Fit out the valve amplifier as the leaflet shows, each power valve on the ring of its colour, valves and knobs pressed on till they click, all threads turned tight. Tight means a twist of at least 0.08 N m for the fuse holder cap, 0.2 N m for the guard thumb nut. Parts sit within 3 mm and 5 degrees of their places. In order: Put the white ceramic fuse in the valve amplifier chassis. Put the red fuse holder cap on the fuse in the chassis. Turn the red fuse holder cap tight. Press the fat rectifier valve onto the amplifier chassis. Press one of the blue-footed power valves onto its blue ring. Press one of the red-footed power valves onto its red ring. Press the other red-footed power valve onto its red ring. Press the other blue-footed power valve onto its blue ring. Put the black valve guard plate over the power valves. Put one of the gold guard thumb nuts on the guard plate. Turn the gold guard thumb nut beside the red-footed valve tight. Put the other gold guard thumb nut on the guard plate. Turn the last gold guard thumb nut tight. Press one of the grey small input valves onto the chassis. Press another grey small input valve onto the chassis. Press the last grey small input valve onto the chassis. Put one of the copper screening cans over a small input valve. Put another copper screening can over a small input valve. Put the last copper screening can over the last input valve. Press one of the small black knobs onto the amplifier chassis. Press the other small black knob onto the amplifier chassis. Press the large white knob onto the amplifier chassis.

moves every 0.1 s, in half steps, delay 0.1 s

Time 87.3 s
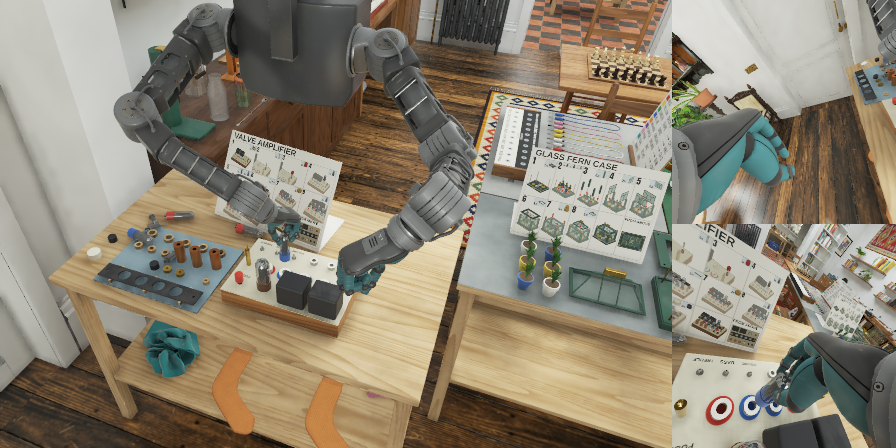C540 R472731512501600502576498565020t514531624i524567625m503564625r489543556e382651533 L514660402494600499598506518004t515467624i516439625m507457574r490460566e565640485

R500536500
R500516500
hold
R499500498
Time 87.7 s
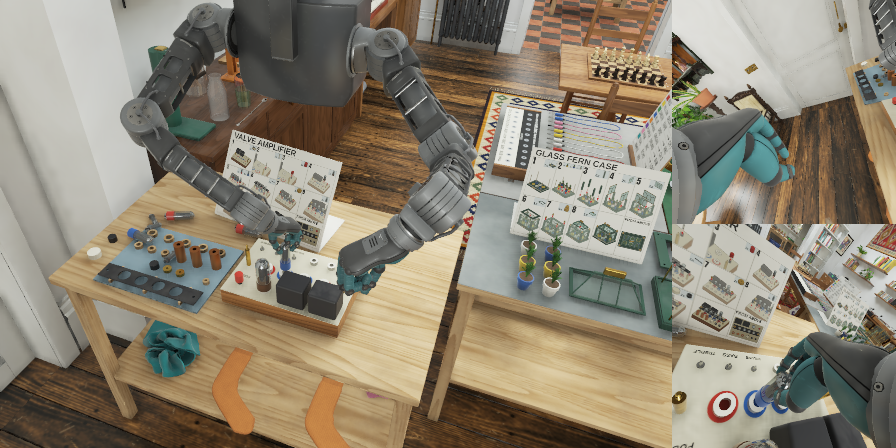C540 R472737512501600501576499565020t514531624i524567625m503564625r489543556e384655534 L514660402494600499598506518004t515467624i516439625m507457574r490460566e565640485

hold
hold
R497504499
R496508498502500499500i497477491m502482491
R496510498503500498500
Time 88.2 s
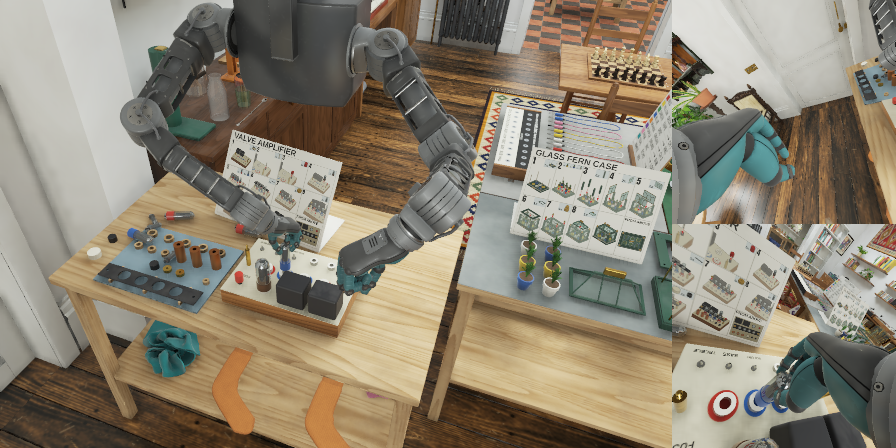C540 R471738512501600501576499565020t514531624i524567625m503564625r489543556e384655534 L514660402494600499598506518004t515467624i516439625m507457574r490460566e565640485

R497510499
R498510501
R500510500
R502510499
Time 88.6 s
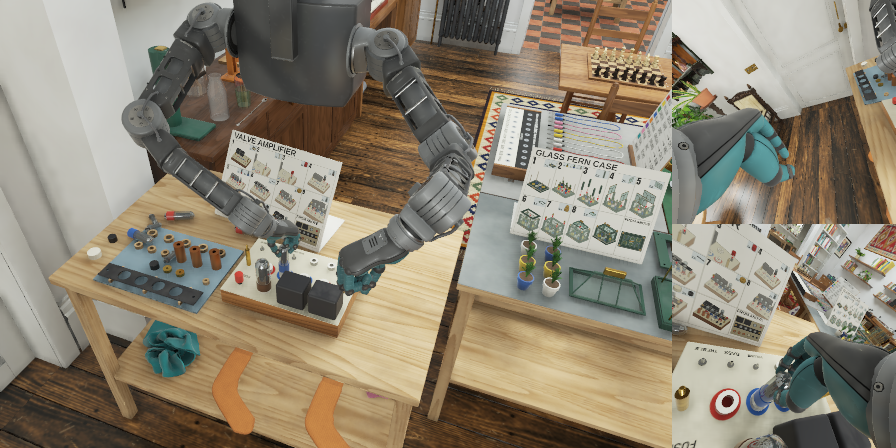C540 R471740512502600503576497565020t514531624i525566625m506565625r489543556e385656535 L514660402494600499598506518004t515467624i516439625m507457574r490460566e565640485

R500510500
R498500501
hold
hold
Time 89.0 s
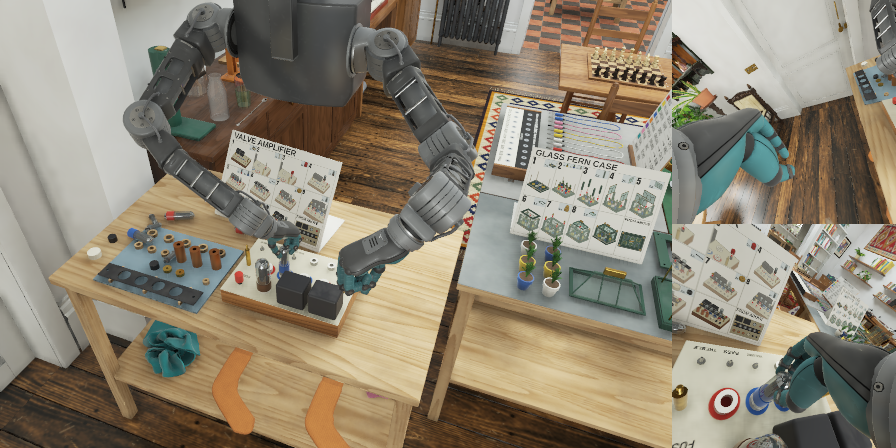C540 R471740512502600503576497565020t514531624i525566625m506565625r489543556e385657535 L514660402494600499598506518004t515467624i516439625m507457574r490460566e565640485

R500500500
hold
hold
Rt506536484i495477491m500482492
R500496500
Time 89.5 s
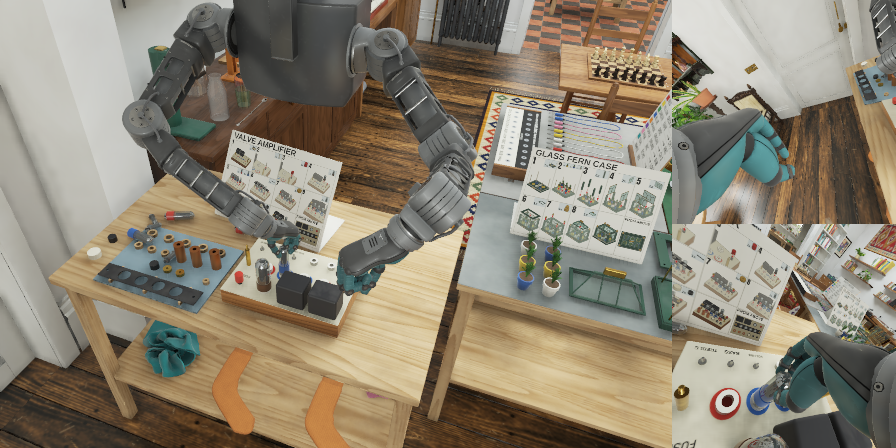C540 R471740512502600503576497565020t514530624i525566625m506565625r489543556e385657535 L514660402494600499598506518004t515467624i516439625m507457574r490460566e565640485

R500494500499500498500
R498494501497500495500
R497500502496500493500
R497506502t506537483
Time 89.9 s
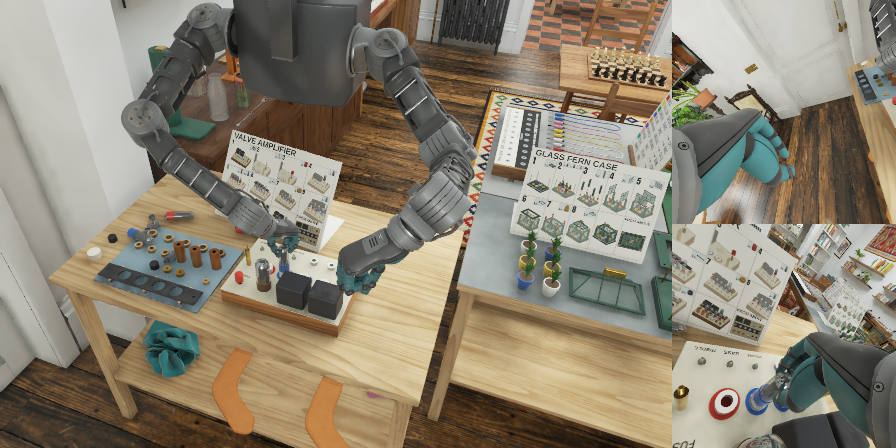C540 R471739512503600502576497565020t514530624i525566625m507565625r489543556e384656535 L514660402494600499598506518004t515467624i516439625m507457574r490460566e565640485

R498508501
hold
R500500500
hold
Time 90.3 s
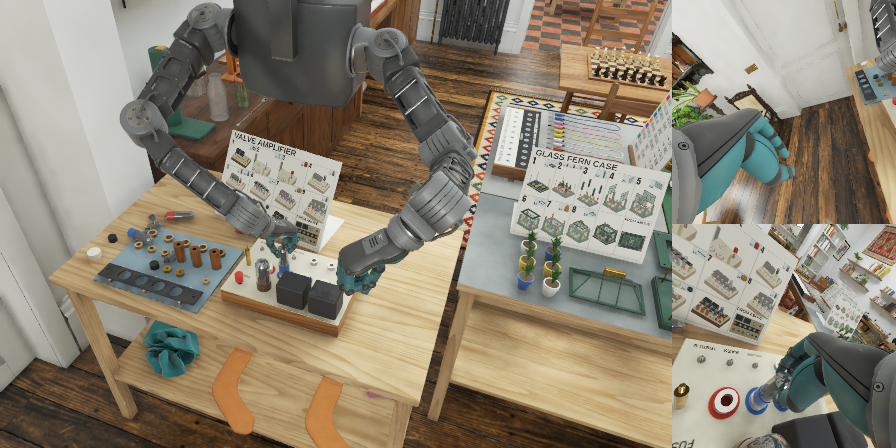C540 R470740512505600500576496565020t515530624i525566625m507565625r489543556e383657536 L514660402494600499598506518004t515467624i516439625m507457574r490460566e565640485

hold
R500498500
hold
hold
hold
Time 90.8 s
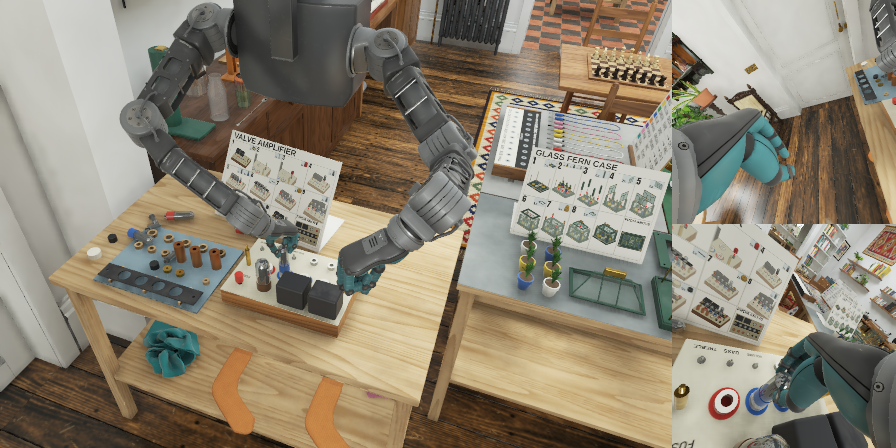C540 R471740512505600500576496565020t515530624i525566625m507565625r489543556e383657536 L514660402494600499598506518004t515467624i516439625m507457574r490460566e565640485

R500496500
R500494500
R503496501
R504500500
R504506500t507537483m498483492
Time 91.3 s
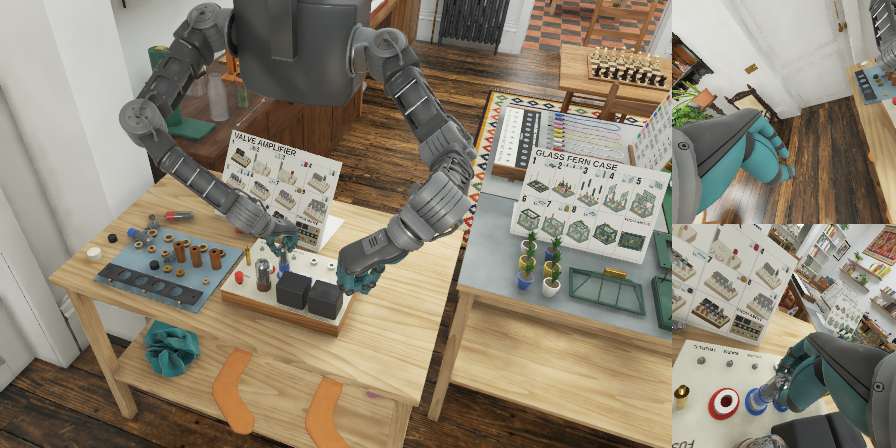C540 R471739512505600500576496565020t515530624i525566625m507565625r489543556e383657536 L514660402494600499598506518004t515467624i516439625m507457574r490460566e565640485

R500508500
hold
R500504500
R500506500
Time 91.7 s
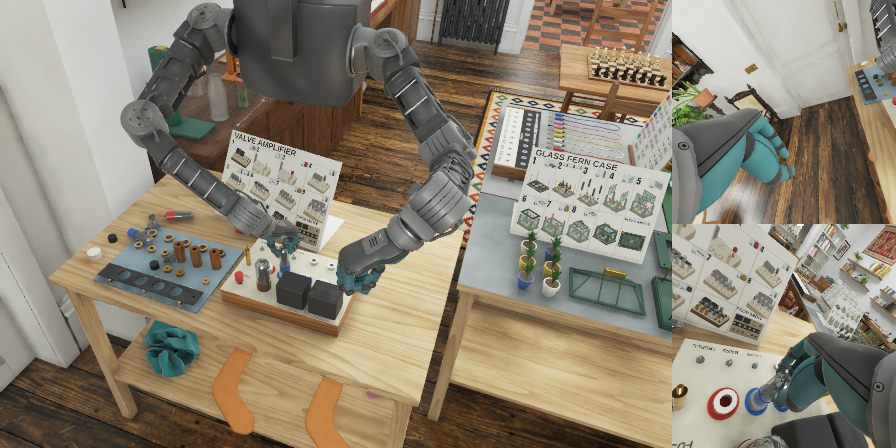C540 R471740512505600501576496565020t517530624i524566625m505563625r489543556e383657536 L514660402494600499598506518004t515467624i516439625m507457574r490460566e565640485

R501506502
R501506502t503537482i496476490
R503508501
R502508499
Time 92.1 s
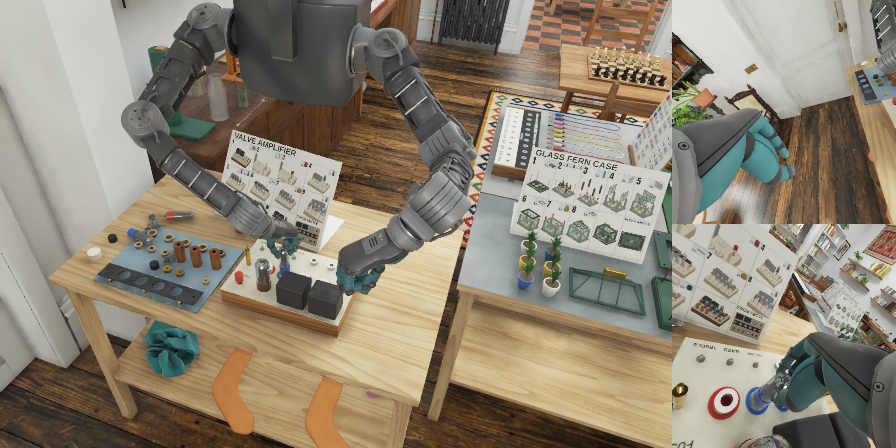C540 R471742512505600500576496565020t518530624i524566625m505563624r489543556e384658536 L514660402494600499598506518004t515467624i516439625m507457574r490460566e565640485

R500508500
R500500500
R499498503t502537483m501484492
hold
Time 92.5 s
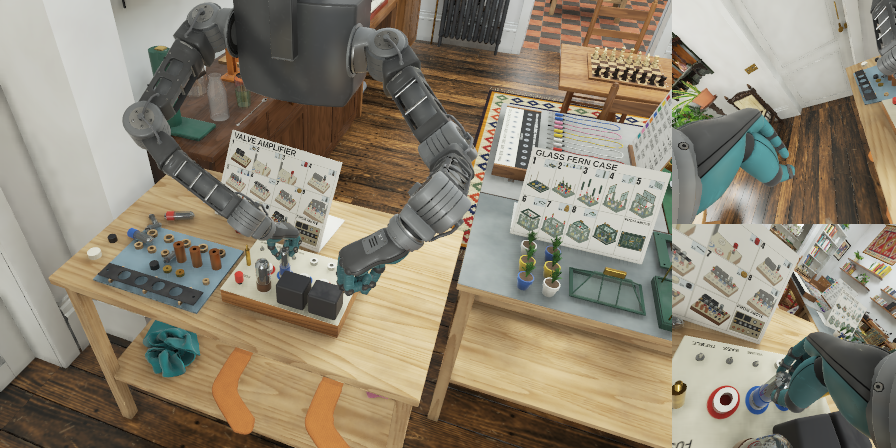C540 R471742512505600500576496565020t517530624i524566625m505563625r489543556e384658536 L514660402494600499598506518004t515467624i516439625m507457574r490460566e565640485

R500500500
hold
Rt502537483m499484493
hold
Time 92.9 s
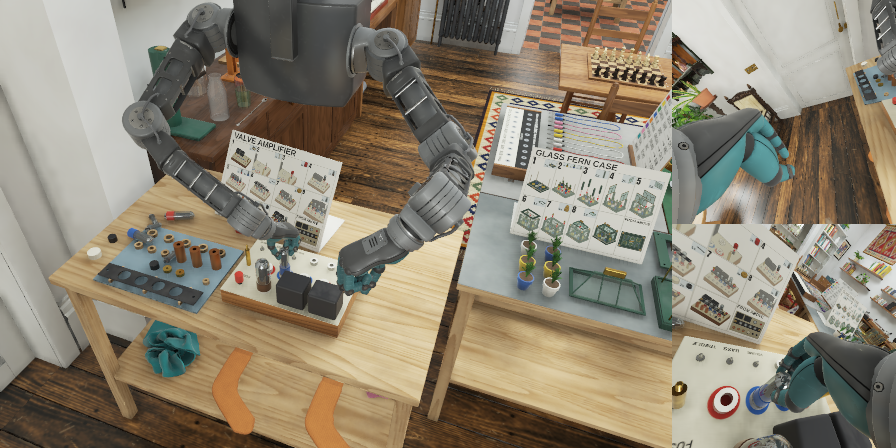C540 R471742512505600500576496565020t517529624i524566625m507564625r489543556e384658536 L514660402494600499598506518004t515467624i516439625m507457574r490460566e565640485

R498502501502502499500
R497502499501502497500
R497506499
R498510501
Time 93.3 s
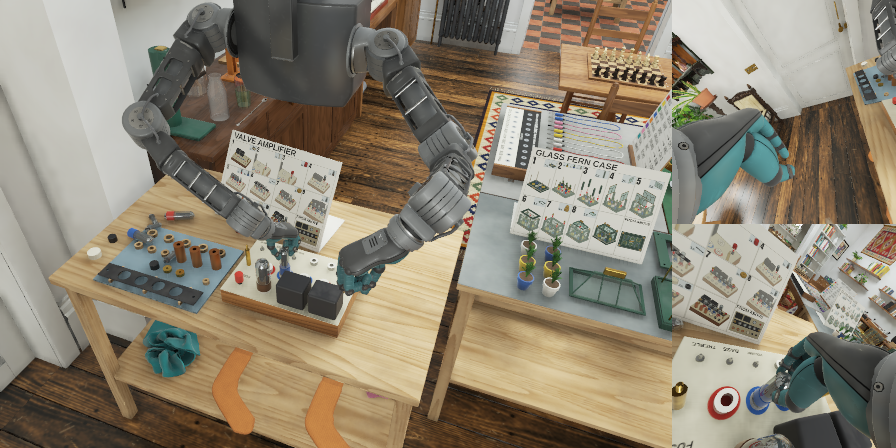C540 R471742512506600501577495564020t516530624i524566625m506564625r489543556e384658537 L514660402494600499598506518004t515467624i516439625m507457574r490460566e565640485

R498514504
R496516505
R496520505
R496524505
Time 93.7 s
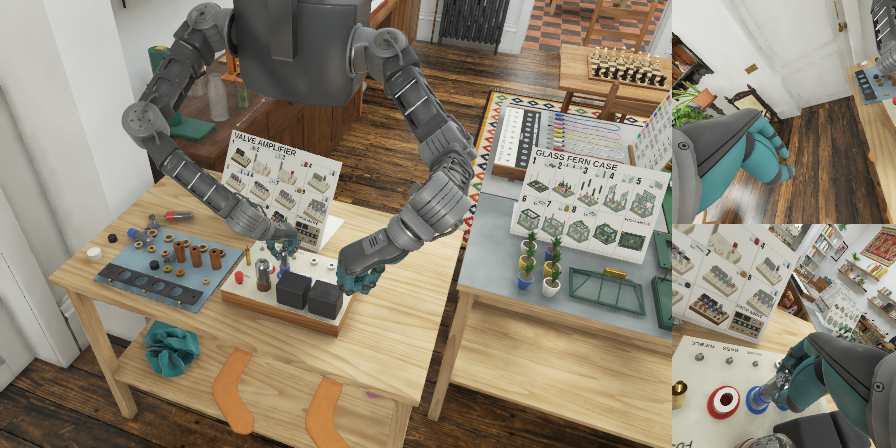C540 R471743512507600500577495564020t516530624i524566625m506564625r489543556e384659537 L514660402494600499598506518004t515467624i516439625m507457574r490460566e565640485

R496526505t504538482i497481494m499483492
R499500503500500500500
R499500503
hold
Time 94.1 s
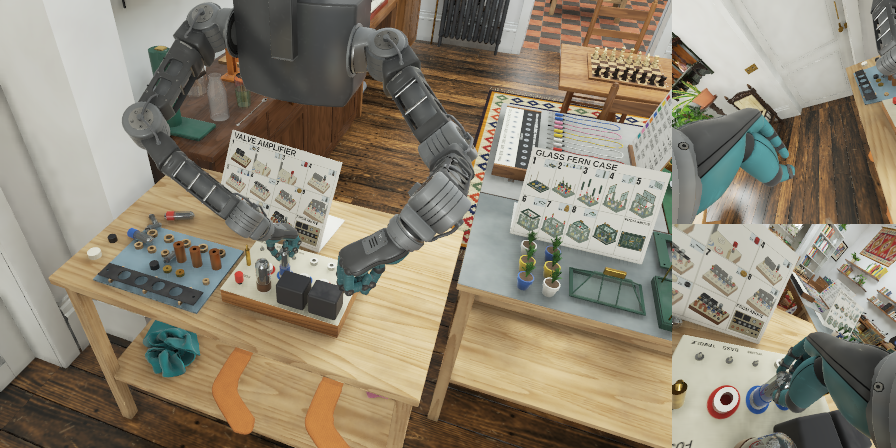C540 R471743512507600500577495564020t516531624i524567625m504564625r489543556e384659537 L514660402494600499598506518004t515467624i516439625m507457574r490460566e565640485

hold
hold
hold
R500500500
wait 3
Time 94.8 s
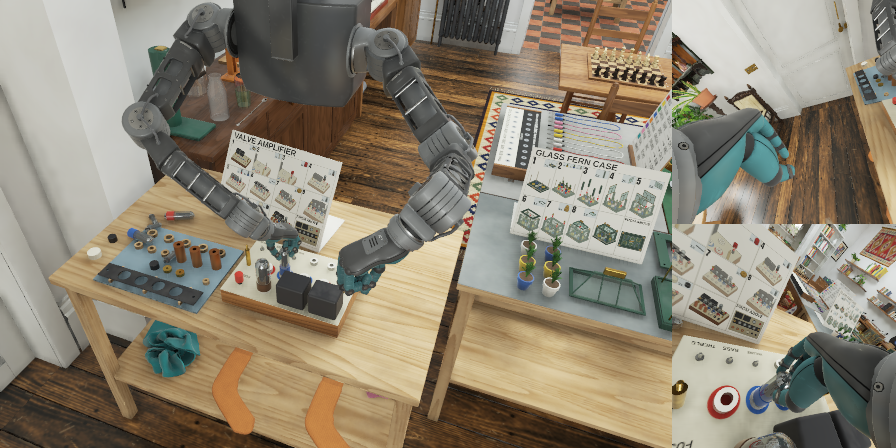C540 R471743512507600501577494564020t516531624i524567626m504564625r489543556e384659537 L514660402494600499598506518004t515467624i516439625m507457574r490460566e565640485

Rt503532486i497482494m501485493
Rt501514496i499492498m501494498
Rt500499500i500501500m500501500
Rt500497500i500503500m500503500
Rt500496500i500505500m499504500
Rt500491500i499508500m501508500r500498504
Ri500504500m502507500r501497506
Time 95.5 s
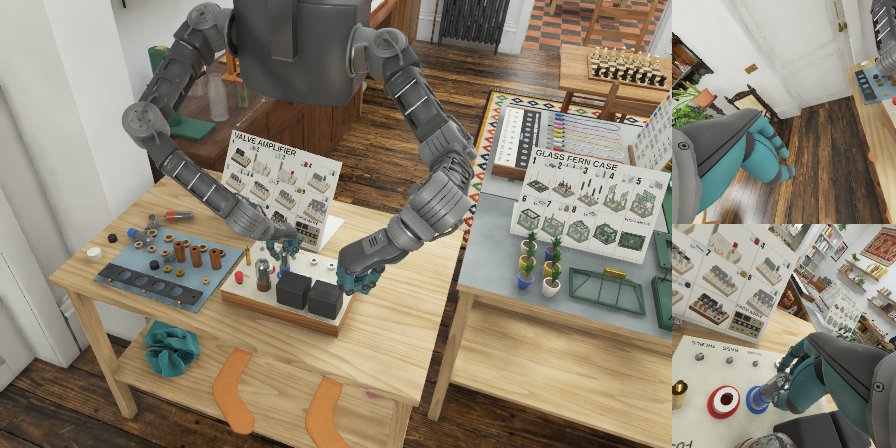C540 R471743512507600501577494564029t515526624i524572626m503568625r489543556e384659537 L514660402494600499598506518004t515467624i516439625m507457574r490460566e565640485

Rt500495500i499500500m502504500r501497507
Ri500498500r500499506
Rm501500500r500500504
hold
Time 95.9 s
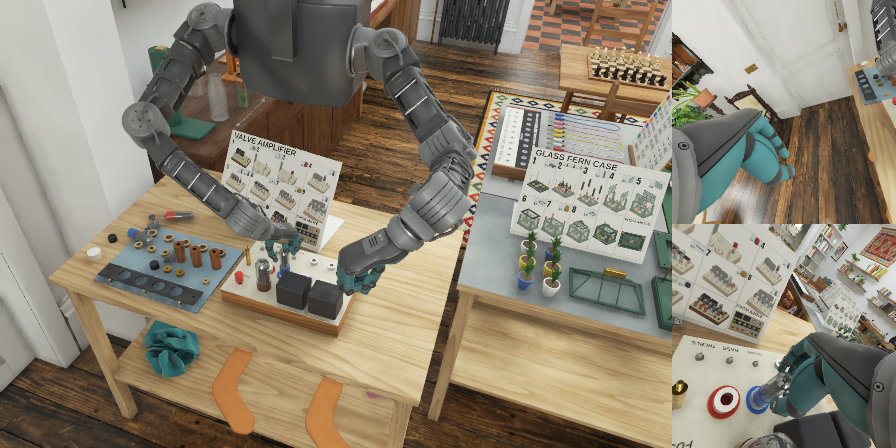C540 R471743512507600501577494564039t515520624i524574626m505574625r490540564e384659537 L514660402494600499598506518004t515467624i516439625m507457574r490460566e565640485

Rr500500501
hold
Rt500497500i500503500m500503500
R499496503
R497490506497498499500m500502500
R495476508
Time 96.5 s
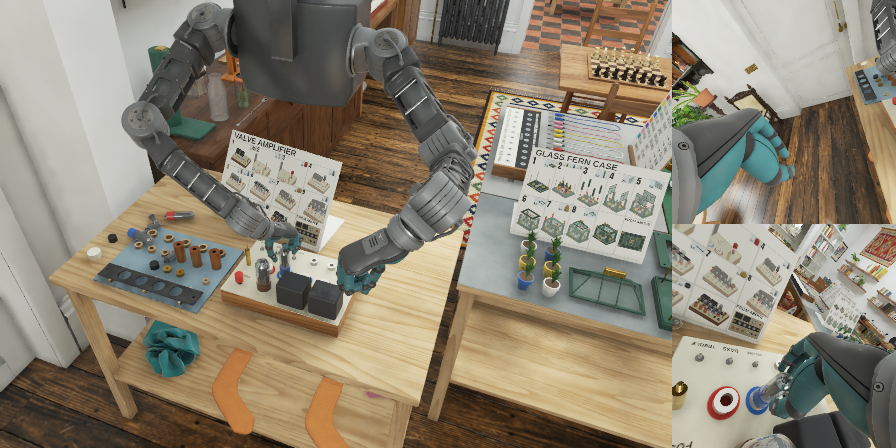C540 R471742512507600500577494564044t515518624i524576626m506576625r490540566e383659537 L514660402494600499598506518004t515467624i516439625m507457574r490460566e565640485

R492460507
R482454513501496502500
R469460526501490502500
R449480544504484502500
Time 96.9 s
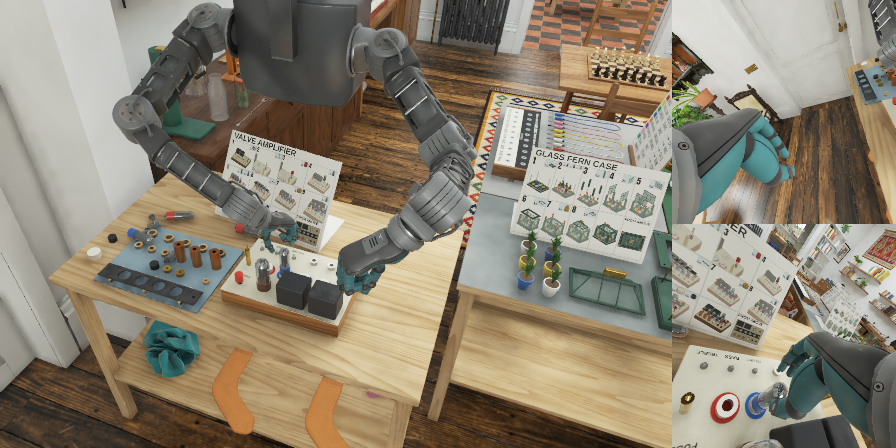C540 R468734514506600500575495566044t515517624i524576626m506576625r490540566e379655537 L514660402494600499598506518004t515467624i516439625m507457574r490460566e565640485

R431500560505478504500
R416520570504474507500
R409532577504472507500
R407536578504472507500
